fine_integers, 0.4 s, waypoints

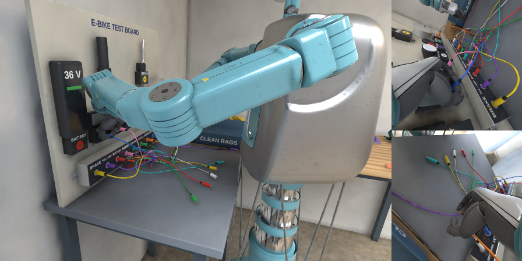R 363 -316 80, 12 -31 -94, 7 95 -31, 12, tips 17 28 106, 17 66 108, 6 43 74. L 592 39 171, 41 -5 -91, 13 99 0, 1, tips 16 -35 106, 19 -58 110, 6 -44 63. Base. Camera 254 706 429, 7 -95 -30, -100 -8 4
36322,-31649,8003,722,29768,-4783,1205,1739,2775,10646,1741,6610,10750,631,4349,7373,59230,3940,17139,1718,27136,-390,148,1630,-3467,10600,1901,-5789,10960,621,-4440,6278,0,0,0

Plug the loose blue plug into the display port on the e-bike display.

36352,-31646,8006,722,29769,-4783,1252,1801,2784,10673,1740,6655,10745,630,4434,7315,59327,4013,17107,1720,27128,-390,1475,1627,-2428,10589,1752,-6918,10760,621,-4340,6878,22,2,0
